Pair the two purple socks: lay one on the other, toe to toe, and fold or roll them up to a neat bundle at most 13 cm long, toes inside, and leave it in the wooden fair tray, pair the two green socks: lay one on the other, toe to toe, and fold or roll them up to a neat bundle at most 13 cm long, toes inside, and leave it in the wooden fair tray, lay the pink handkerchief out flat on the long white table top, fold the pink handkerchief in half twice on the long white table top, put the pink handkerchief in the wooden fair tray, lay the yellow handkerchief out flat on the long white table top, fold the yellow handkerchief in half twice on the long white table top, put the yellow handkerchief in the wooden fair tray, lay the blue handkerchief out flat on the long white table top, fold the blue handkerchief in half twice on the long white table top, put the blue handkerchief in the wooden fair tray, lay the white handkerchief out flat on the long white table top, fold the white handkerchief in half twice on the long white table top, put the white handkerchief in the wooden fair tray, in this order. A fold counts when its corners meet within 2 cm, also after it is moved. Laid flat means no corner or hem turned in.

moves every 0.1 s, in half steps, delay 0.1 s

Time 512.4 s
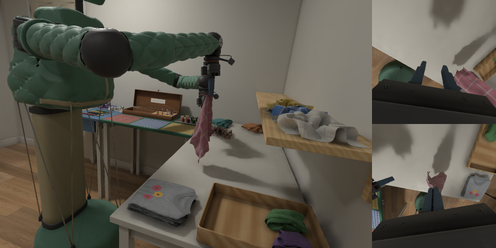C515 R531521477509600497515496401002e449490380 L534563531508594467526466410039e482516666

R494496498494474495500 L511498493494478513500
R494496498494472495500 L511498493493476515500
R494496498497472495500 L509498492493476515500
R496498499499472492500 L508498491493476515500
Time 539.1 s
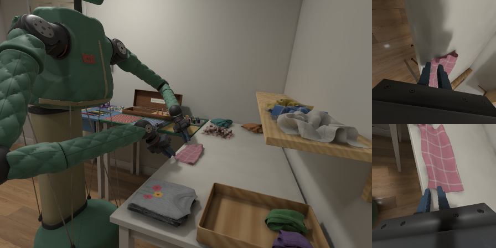C515 R492602486562571534578448465021e376568371 L511601541540574446563435458018e451528687

R498488499502526514500e520520526 L500486510509516505503
R497488500503526515500 L500482513509516505500
R499484502500526516500 L502480514509516505500
R497482503500526516500 L503478513509516505500
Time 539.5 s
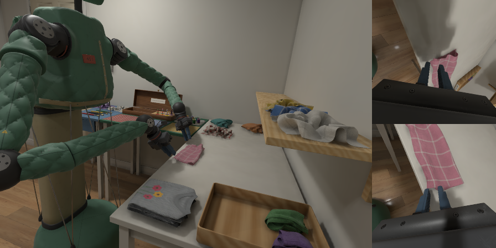C515 R492600485560576525576456451021e378571375 L512599544533578446560439448021e453523688

R497478503500526516504 L504474514509516505500
R497478503502526514500 L504474514508516506500
R499478504502526514505 L503474513508514506503
R498480506502526517500 L504474514509514505500
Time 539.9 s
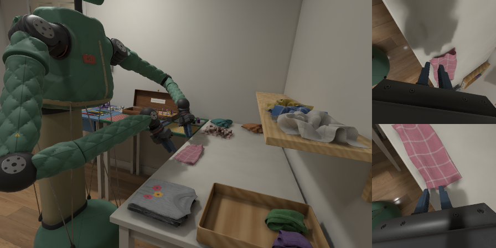C515 R492596487554583514568466435026e384576383 L513594547522583448556446437021e456516689

R499478504500526516500 L504474514509516505500
R499478504502526514500 L506474512509516505500
R497480507502526514500 L504476511509516505500
R497482507500526516503e548496526 L502478510511516506500e519488489
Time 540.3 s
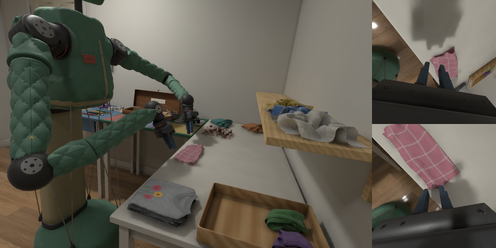C515 R492592488546589505558474423026e391580391 L515589550514587452550452428024e458512689

R499480507502526514500e560478512 L504478508509516505500
R501480506504528511500e557472502 L505480507510520500500
R501486508506530505500e547478502 L506482505509524495503
R502484510507530501500e540478501 L509482505509526492500
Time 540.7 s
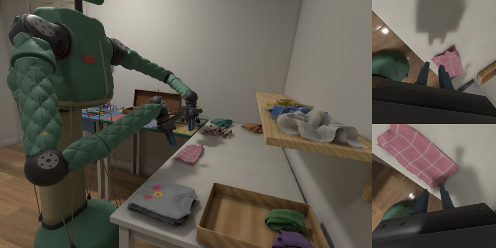C515 R492589490540592499543480412029e401575392 L516586552507590457539458418024e461510688

R504484511507530501500e540476501 L512482504509528492500
R505484509509530502500e542476503 L513484503509528495500
R507486511509530502500e543476504 L517484501509528495500
R510484513509530502500e543476507 L518484499511526493500
